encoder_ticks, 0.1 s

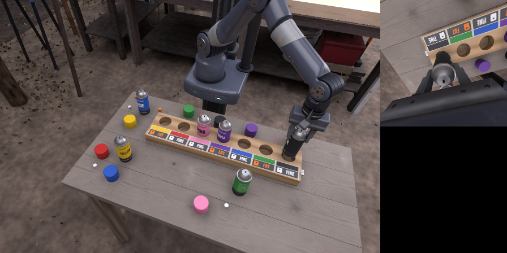R joints -54 46 67 0 68 53, 380 435 165, 0 0 -100, 0 -100 0, 51. Torso joints 554. Base. Camera 1019 262 820, -62 -23 -75, -37 93 2
1438,2567,2808,2047,2818,2656,51,554,0,0,2048

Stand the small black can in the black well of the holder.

1431,2578,2804,2049,2810,2663,42,554,0,0,2048
